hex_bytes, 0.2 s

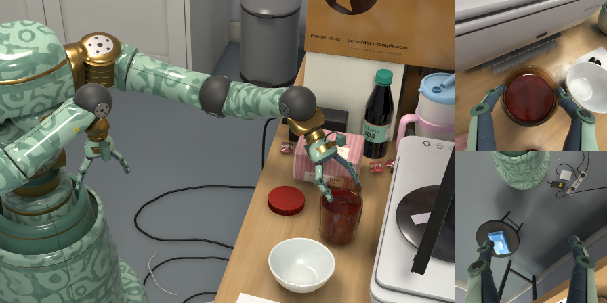R -237 918 1099, 0 100 0, 87 0 50, 83, tips 0 -50 96, 0 49 97. L 204 894 1040, 46 69 -56, -77 0 -64, 57, tips 0 33 98, 0 -35 99. Camera 1762, 0 61 79, 100 0 0

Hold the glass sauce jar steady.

8008018008008008000008008008008008008008007FF8008008008007F08007EE7E68008007F4
